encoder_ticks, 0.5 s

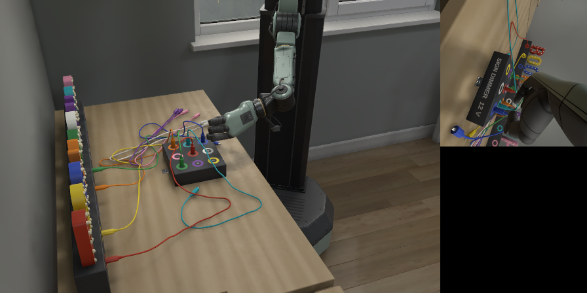R joints -8 -1 73 -77 -65 28, 499 -177 101, -18 -90 -41, 98 -20 1, 10, tips 22 36 129, 23 77 130, 8 52 89, -14 48 79. Torso joints 827. Base. Camera 1710 186 840, -82 -22 -53, -26 97 -1
1961,2034,2877,1167,1303,2364,10,22,36,129,23,77,130,8,52,89,-14,48,79,827,0,0,2048

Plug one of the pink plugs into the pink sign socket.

1961,2023,2922,1181,1295,2329,10,22,36,129,23,77,130,8,52,89,-14,48,79,827,0,0,2048
